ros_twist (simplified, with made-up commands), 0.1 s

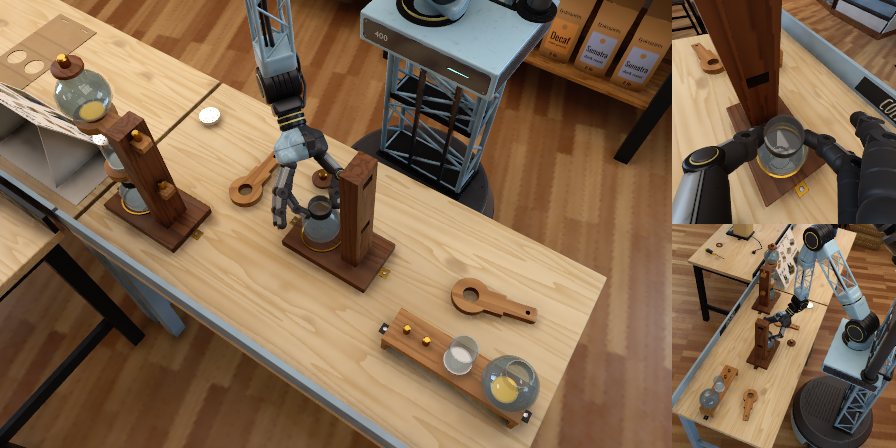R 554 48 127, 39 66 -64, 87 -49 3, 43, tips 0 -35 176, 30 95 176, 0 31 177, -30 95 176. Camera 1036 487 1116, -40 -33 -86, -61 80 -2

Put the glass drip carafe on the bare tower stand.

twist: {linear: {x: 0.007, y: 0.010, z: -0.013}, angular: {x: 0.00, y: 0.00, z: 0.00}}
gripper: {position: 0.028}
thumb: {thumb_x: 0.000, thumb_y: 0.000, thumb_z: 0.000}
index: {index_x: 0.000, index_y: 0.000, index_z: 0.000}
middle: {middle_x: 0.000, middle_y: 0.000, middle_z: 0.000}
ring: {ring_x: 0.000, ring_y: 0.000, ring_z: 0.000}
